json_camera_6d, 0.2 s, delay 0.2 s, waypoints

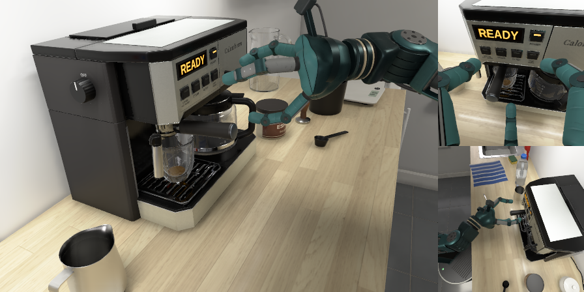R 45 -100 545, -89 17 43, 44 2 90, 96, tips 0 -57 153, 48 28 153, -49 28 152. Camera 1334, -5 -87 -48
{"arm": {"position": [0.045, -0.100, 0.545], "rotation": [-0.141, -0.986, 0.094, 0.440, 0.022, 0.898], "gripper": 0.096, "thumb": [0.000, -0.057, 0.153], "index": [0.048, 0.028, 0.153], "middle": [-0.049, 0.028, 0.152]}}

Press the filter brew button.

{"arm": {"position": [0.043, -0.100, 0.543], "rotation": [-0.138, -0.986, 0.094, 0.435, 0.025, 0.900], "gripper": 0.093, "thumb": [0.000, -0.052, 0.154], "index": [0.047, 0.027, 0.154], "middle": [-0.048, 0.027, 0.153]}}
